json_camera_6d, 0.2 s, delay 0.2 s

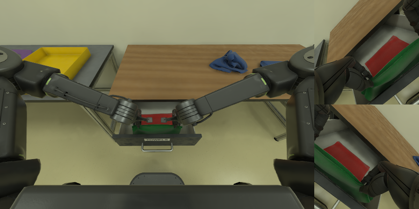R 87 97 517, 0 77 64, 0 -64 77, 1, tips 13 26 105, 18 41 105, 2 40 106, -11 38 102, -24 72 93. L -91 97 517, 0 77 64, 0 64 -77, 1, tips 13 -28 105, 18 -43 106, 2 -41 105, -11 -39 102, -23 -40 91. Base. Head 0 52. Camera 1270, 0 -62 -79
{"right": {"position": [0.087, 0.097, 0.517], "rotation": [-1.000, -0.002, 0.000, 0.001, -0.641, 0.767], "gripper": 0.001, "thumb": [0.013, 0.026, 0.105], "index": [0.018, 0.041, 0.105], "middle": [0.002, 0.040, 0.106], "ring": [-0.011, 0.038, 0.102], "little": [-0.024, 0.072, 0.093]}, "left": {"position": [-0.091, 0.097, 0.517], "rotation": [1.000, 0.001, 0.000, -0.001, 0.639, -0.769], "gripper": 0.001, "thumb": [0.013, -0.028, 0.105], "index": [0.018, -0.043, 0.106], "middle": [0.002, -0.041, 0.105], "ring": [-0.011, -0.039, 0.102], "little": [-0.023, -0.040, 0.091]}, "base": [0.000, 0.000, 0.000], "head": [0.000, 0.900]}

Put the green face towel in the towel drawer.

{"right": {"position": [0.088, 0.114, 0.526], "rotation": [-1.000, 0.005, -0.006, -0.008, -0.634, 0.773], "gripper": 0.000, "thumb": [0.017, 0.062, 0.087], "index": [0.015, 0.022, 0.096], "middle": [0.004, 0.030, 0.100], "ring": [-0.010, 0.039, 0.102], "little": [-0.023, 0.073, 0.093]}, "left": {"position": [-0.092, 0.114, 0.527], "rotation": [1.000, 0.000, 0.000, 0.000, 0.639, -0.769], "gripper": 0.000, "thumb": [0.018, -0.065, 0.086], "index": [0.016, -0.024, 0.096], "middle": [0.004, -0.032, 0.100], "ring": [-0.011, -0.039, 0.102], "little": [-0.023, -0.040, 0.091]}, "base": [0.000, 0.000, 0.000], "head": [-0.002, 0.900]}
